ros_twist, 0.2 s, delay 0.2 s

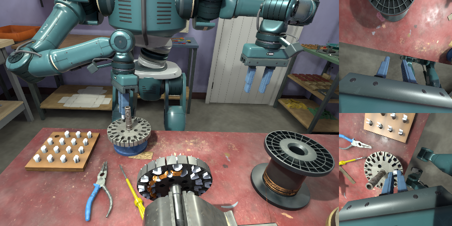R 319 -55 106, 17 -4 -98, -85 -52 -12, 11. L 332 340 206, -1 1 -100, 0 -100 -1, 33. Base. Camera 844 77 432, -85 3 -53, 0 100 4

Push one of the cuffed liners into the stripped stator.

right_twist: {linear: {x: -0.009, y: 0.008, z: -0.010}, angular: {x: 0.00, y: 0.00, z: 0.00}}
right_gripper: {position: 0.007}
left_twist: {linear: {x: 0.000, y: 0.000, z: 0.000}, angular: {x: 0.00, y: 0.00, z: 0.00}}
left_gripper: {position: 0.033}
cmd_vel: {linear: {x: 0.000, y: 0.000}, angular: {z: 0.00}}
